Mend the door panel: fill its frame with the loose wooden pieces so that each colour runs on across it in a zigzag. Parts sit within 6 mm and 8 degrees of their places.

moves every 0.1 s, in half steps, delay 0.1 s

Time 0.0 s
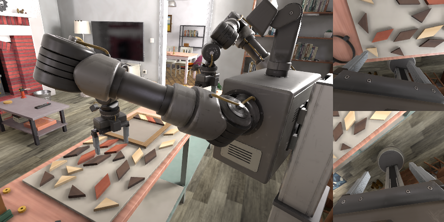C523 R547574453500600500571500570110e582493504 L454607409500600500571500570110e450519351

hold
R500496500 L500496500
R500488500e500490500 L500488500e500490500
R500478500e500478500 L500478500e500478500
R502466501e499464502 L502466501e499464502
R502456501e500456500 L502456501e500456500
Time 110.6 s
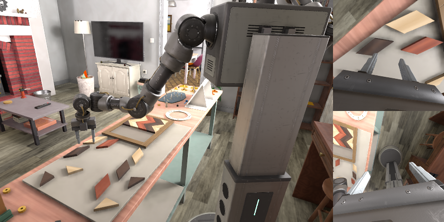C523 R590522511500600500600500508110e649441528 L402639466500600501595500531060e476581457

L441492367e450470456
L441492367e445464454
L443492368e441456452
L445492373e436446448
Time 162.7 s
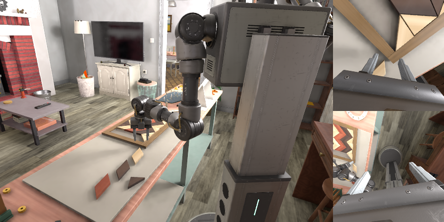C523 R590522511500600500600500508110e650441528 L471643483500600500599500511057e530594433

L461506364498538499500
L459510365497538501500e514498514
L458512367497538501500e498502516
L462512379499536502500e485504522
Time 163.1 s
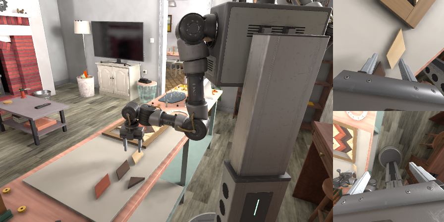C523 R590522511500600500600500508110e650441528 L464644456501600500599499485060e538594436

L470510397499530502500e481504523
L479508430499520502500
L488504459498512499500
hold
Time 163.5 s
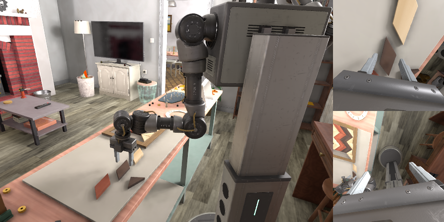C523 R590522511500600500600500508110e650441528 L458646436500600501594500466060e535594441

L498500495
hold
hold
hold
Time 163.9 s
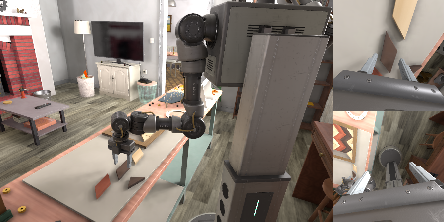C523 R590522511500600500600500508110e650441528 L457646434501600500593500463060e534595440

hold
hold
hold
L502500501
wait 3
L500510500
L500520500
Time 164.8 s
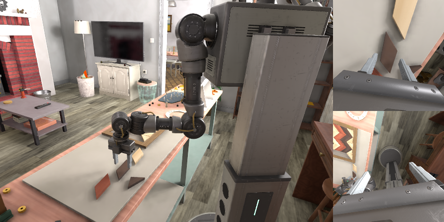C523 R590522511500600500600500508110e650441528 L457646434500600500593500463060e534595440

L500530500
L500530500
L500522500
L500510500499500502479
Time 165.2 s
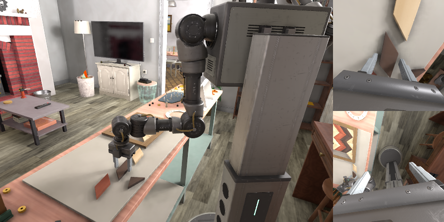C523 R590522511500600500600500508110e650441528 L457652434501600500593499463060e534595442

L500504500
hold
hold
hold
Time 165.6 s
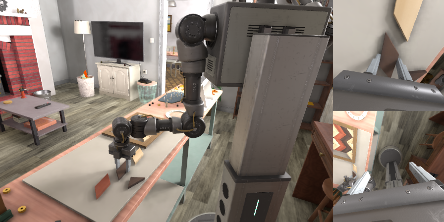C523 R590522511500600500600500508110e650441528 L457653434500600500593500463044e534595442

hold
L500498500500500500495
L500490500
L502480501
L501468503
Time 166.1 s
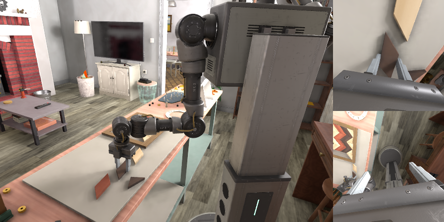C523 R590522511500600500600500508110e650441528 L457652434500600500593500463043e534595442

L501460509500498500500
L503462531500492500500
L507470556501484498500
L511484592501474498500
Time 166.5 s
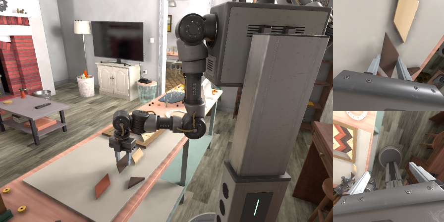C523 R590522511500600500600500508110e650441528 L458645438500600499594500466043e535594439

L511492618502466501500
L514498633502462501500
L515500638502462501500
L515500642503462499500
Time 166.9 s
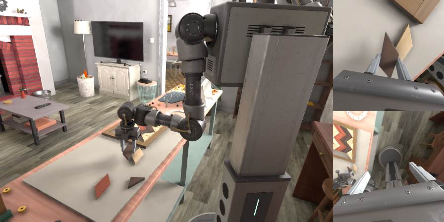C523 R590522511500600500600500508110e650441528 L460643460500600499599500488043e533594434

L516502640503462499500
L515504642502460501500
L515506638500462500500
L512506622502466501500
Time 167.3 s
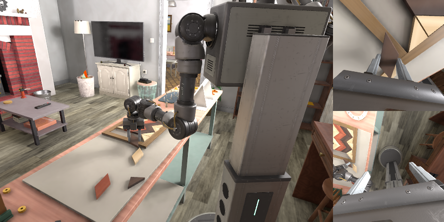C523 R590522511500600500600500508110e650441528 L463644487500600499599500514043e523595436

L509504602503472499500
L505502566502480501500
L503500537
hold
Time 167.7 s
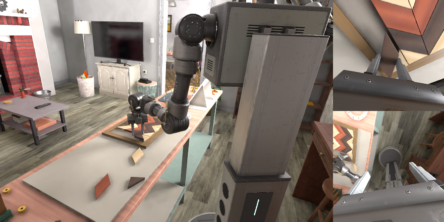C523 R590522511500600500600500508110e650441528 L465645505500600499595500531043e515595446

hold
hold
hold
hold
hold
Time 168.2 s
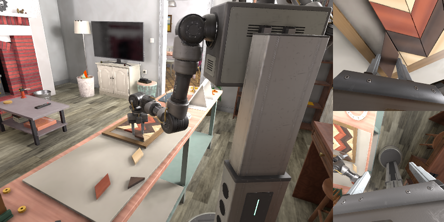C523 R590522511500600500600500508110e650441528 L465645506500600500595500531043e514595447

hold
L500502500500498500500
L500506500
L499510502
L499512502
L500512500
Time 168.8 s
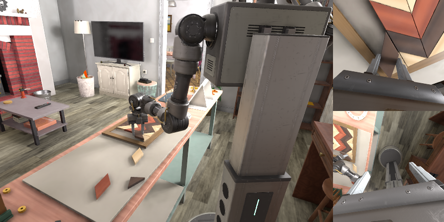C523 R590522511500600500600500508110e650441528 L465646506500600500595500532043e515595447

L501510498
L503506499
L502504501
hold
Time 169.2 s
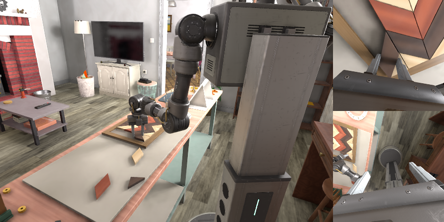C523 R590522511500600500600500508110e650441528 L465648506500600500595500532043e515595448

L500500500500500500513
hold
hold
hold
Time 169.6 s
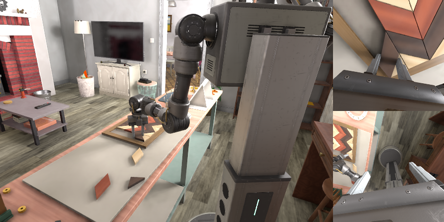C523 R590522511500600500600500508110e650441528 L465649506500600500595500532044e516595448

hold
L500494500
L500488500
L501482498
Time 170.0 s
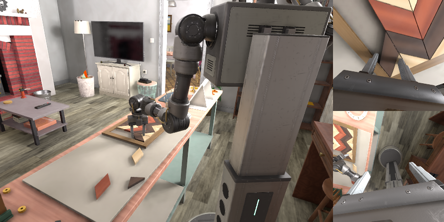C523 R590522511500600500600500508110e650441528 L465648506500600500595500532056e515595448

L499480491500502500500
L492480469500506500500
L485484443500510500503
L478490411501518498500
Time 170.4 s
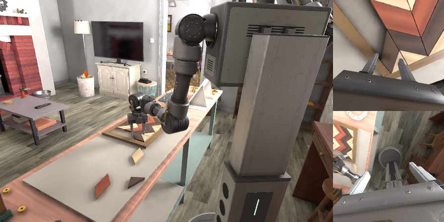C523 R590522511500600500600500508110e650441528 L465645504499600500595501530056e515595445

L473496385501522498500e536502456
L469500367500526500500
L467500361499528502500
L465500361497528501500
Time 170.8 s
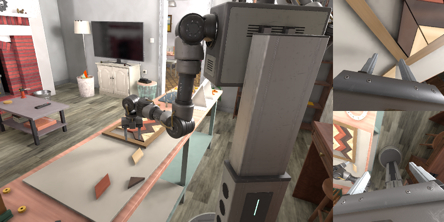C523 R590522511500600500600500508110e650441528 L460643483500600501599499517059e521595438

L465500361497528501500
L465502361498528499500
L467502361500528500500
L466504363500528500500
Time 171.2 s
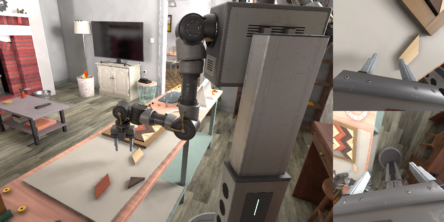C523 R590522511500600500600500508110e650441528 L453643456500600500600500498059e527595437

L465506361497528501500
L464508363497526501500
L467510366497526501500
L470512382500524500500
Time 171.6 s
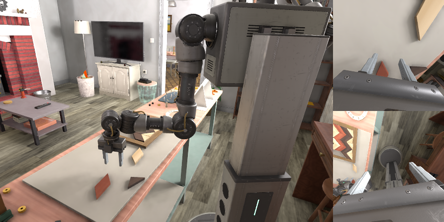C523 R590522511500600500600500508110e650441528 L446644429500600500598500480059e523595440

L474512403500520500500
L483508438499512502500
L489504466497506501500
L497500486
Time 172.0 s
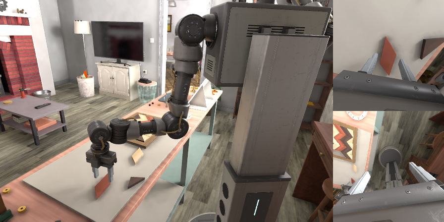C523 R590522511500600500600500508110e650441528 L442646410500600501594500467059e514594438

hold
hold
hold
hold
L500510500
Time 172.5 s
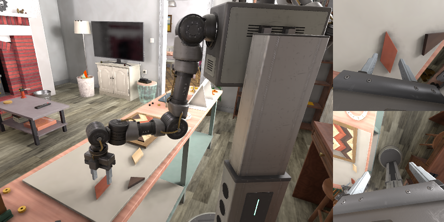C523 R590522511500600500600500508110e650441528 L441646408500600500594500466059e513594437

L500520500500502500500
L500528500
L500528500
L500522500
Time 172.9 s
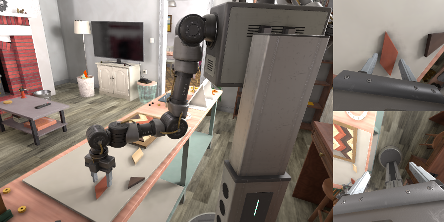C523 R590522511500600500600500508110e650441528 L441650408500600500594500465059e513594438

L500512500500500500480
hold
hold
hold
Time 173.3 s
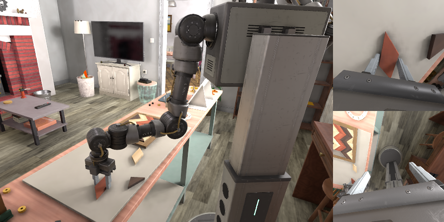C523 R590522511500600500600500508110e650441528 L441653408500600500594500465044e513594438

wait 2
L500498500500500500494
L500490500
L500480500
L501468503
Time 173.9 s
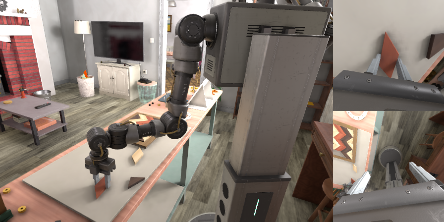C523 R590522511500600500600500508110e650441528 L441652408500600500594500465043e513594438

L503462510500498500500
L503464531500494500500
L505472560500488500500
L508484597500482500500
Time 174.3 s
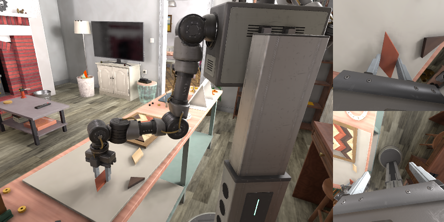C523 R590522511500600500600500508110e650441528 L441645412500600500595500468043e514595438

L511492624502478501500
L515498642503474499500e529502502
L514498646503472499500
L515500649502472501500
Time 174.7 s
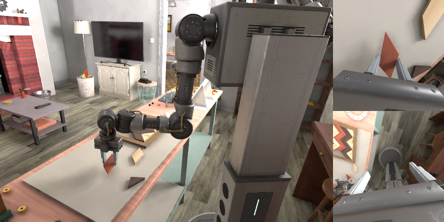C523 R590522511500600500600500508110e650441528 L444643436500600500598500483043e520595439

L513500648502474501500
L513500648502474501500
L510500649500472500500
L512502650501472498500
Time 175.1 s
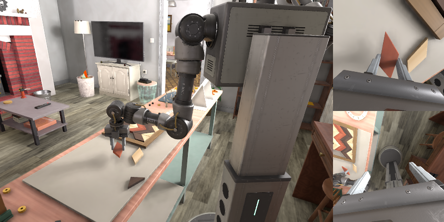C523 R590522511500600500600500508110e650441528 L447643464500600500600500501043e520595438

L512502650503472499500
L512504650502472501500
L511504647502472501500
L510504628500476500500
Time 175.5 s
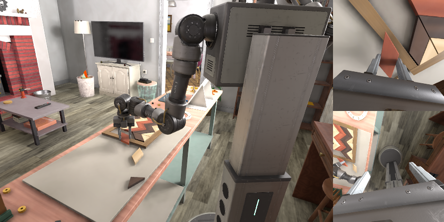C523 R590522511500600500600500508110e650441528 L449644494500600499598500520043e511594446

L507504605502482501500
L504502568502488501500
L504502536
L501500513500498500500
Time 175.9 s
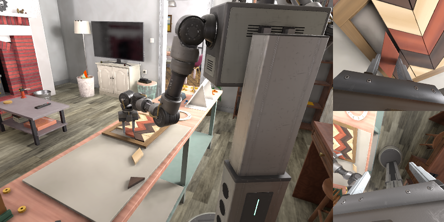C523 R590522511500600500600500508110e650441528 L451645512500600500595500531043e505592458

L501500503500498500500
hold
hold
hold
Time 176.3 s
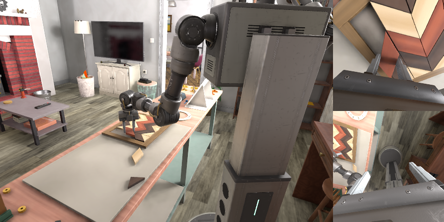C523 R590522511500600500600500508110e650441528 L451645513500600500595500532043e505592459

hold
L500498500
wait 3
L500504500
L498508499500502500500
L500510500
L500510500
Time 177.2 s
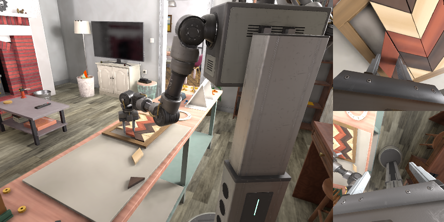C523 R590522511500600500600500508110e650441528 L451646513500600500595500531043e505592459

L502512501
L502510501
L502508501
L502504501
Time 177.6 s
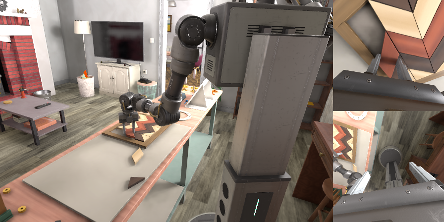C523 R590522511500600500600500508110e650441528 L451648513500600500595500531043e506592460

hold
L503500499500500500513
hold
hold
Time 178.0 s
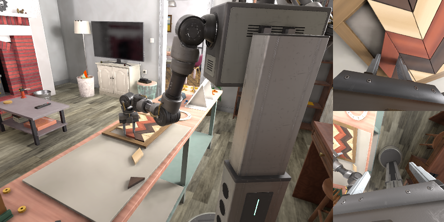C523 R590522511500600500600500508110e650441528 L451649513500600500595500531043e506592460

hold
L500498500
L500494500
L500488500
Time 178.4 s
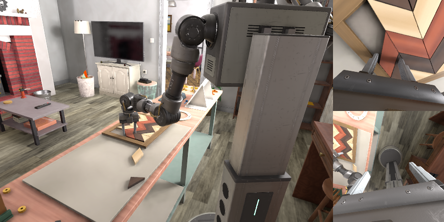C523 R590522511500600500600500508110e650441528 L451649513500600500595500531056e506592460

L501482498
L503478493500502500500
L511480472500510500500
L516484457500516500500
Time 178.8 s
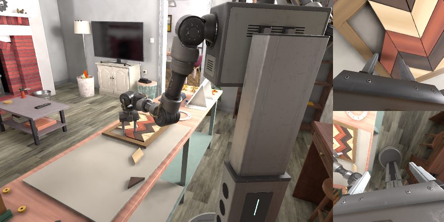C523 R590522511500600500600500508110e650441528 L451646512500600500595500531056e505592458

L514492463500514500500e506504466
L506496483e491498484
Le482496497
L500502500498500499503
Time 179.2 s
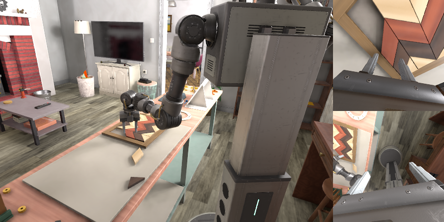C523 R590522510500600500600500508110e650441528 L454643506500600501597500523056e507593452

L510500474498510499500e497502473
L527500429500526500500e523508434
L540500393500540500500
L546502378500546500500
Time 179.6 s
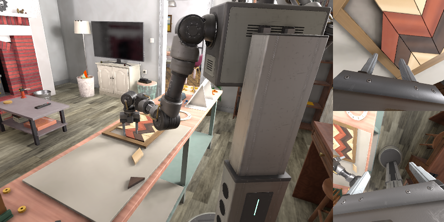C523 R590522511500600500600500508110e650441528 L455644501500600500599500515059e506593447

L546506376500548500500
L547512381500546500500
L543514390498542499500
L536512404498536499500
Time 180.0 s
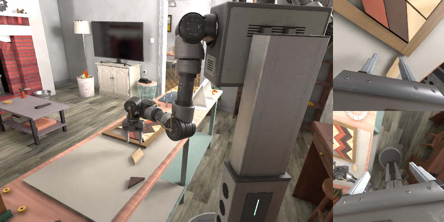C523 R590522510500600500600500508110e650441528 L464644477500600501599500484059e523594430

L526508431500526500500
L515506461500516500500e528494487
L506504483
hold
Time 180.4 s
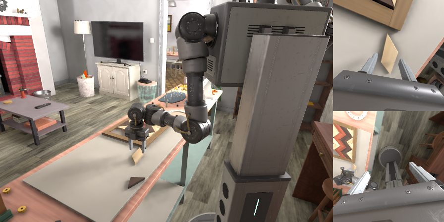C523 R590522511500600500600500508110e650441528 L470646463500600501594500466059e536593426

hold
L500500500
hold
hold
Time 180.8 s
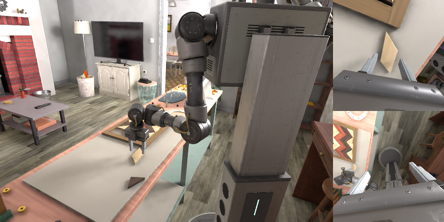C523 R590522511500600500600500508110e650441528 L470647462500600500594500465059e535593425

hold
hold
L499510502
L500520500
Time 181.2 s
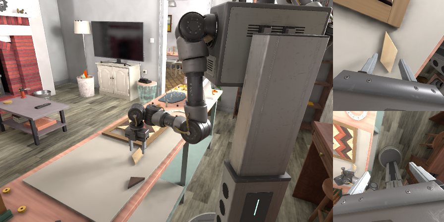C523 R590522511500600500600500508110e650441528 L470647462500600500594500465059e535593425

L502528501
L500528500
L500522500
L500512500499500502480
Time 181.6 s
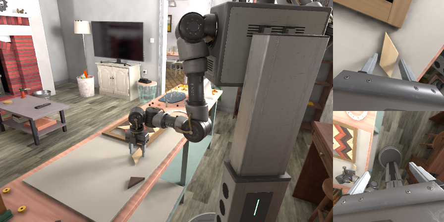C523 R590522511500600500600500508110e650441528 L470652462501600500594500465059e537593430

L500504500
hold
hold
hold
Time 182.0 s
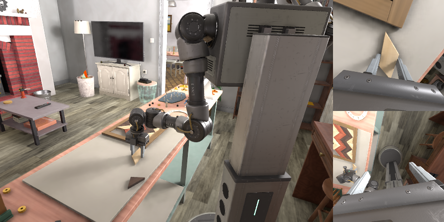C523 R590522511500600500600500508110e650441528 L470653462500600500594500465044e538593431

hold
L500498500
L498490499500500500494
L498480499
L497468501
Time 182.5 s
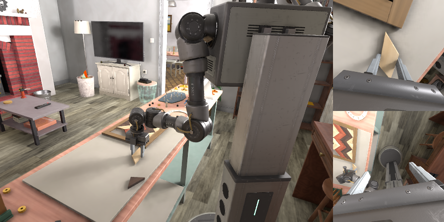C523 R590522511500600500600500508110e650441528 L470652462500600500594500465043e538593430

L497460507501498498500
L486462525501492498500
L474470546500484500500
L457484574500476500500
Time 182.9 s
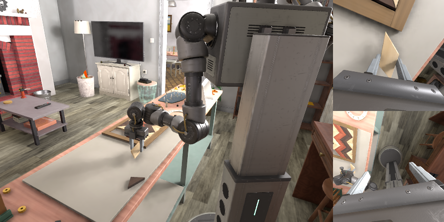C523 R590522511500600500600500508110e650441528 L468645465500600500595500468043e533593425

L445494595500468500500
L435498610500464500500
L436500613500462500500
L436500613502462501500
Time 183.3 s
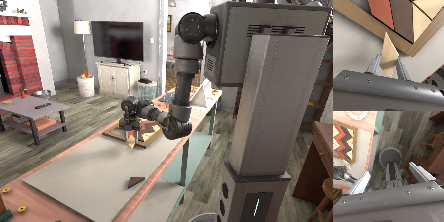C523 R590522511500600500600500508110e650441528 L458644483500600499599500489043e516594433

L436500613502462501500
L434502612502462501500
L435504610502464501500
L445506597500468500500
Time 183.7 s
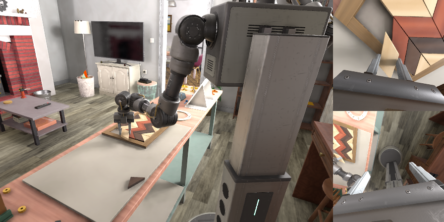C523 R590522511500600500600500508110e650441528 L445644505500600500599500515043e502592454

L456504577500474500500
L471502549502484501500
L486500527502492501500
L495498509
